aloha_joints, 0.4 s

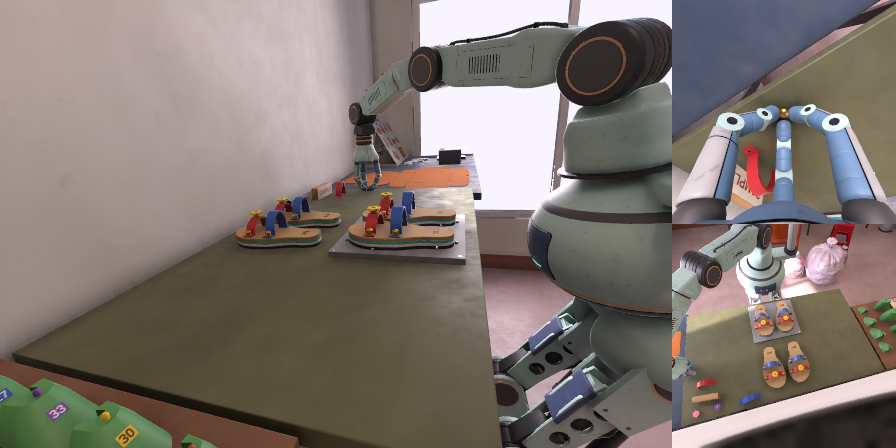R joints 41 70 35 6 69 -161, 502 -470 15, 0 0 -100, -47 88 0, 10, tips 0 -14 147, 12 8 146, -9 5 145. Torso joints 260. Base. Camera 199 699 254, 33 -90 -29, -94 -32 -8
[0.724, 1.220, 0.604, 0.107, 1.202, -2.815, 0.07, 0.000, -0.014, 0.147, 0.012, 0.008, 0.146, -0.009, 0.005, 0.145, 0.260, 0.000, 0.000, 0.000]

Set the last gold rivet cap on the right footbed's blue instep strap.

[0.717, 1.121, 0.760, 0.109, 1.144, -2.823, 0.05, 0.000, -0.012, 0.146, 0.011, 0.005, 0.145, -0.010, 0.006, 0.145, 0.260, 0.000, 0.000, 0.000]
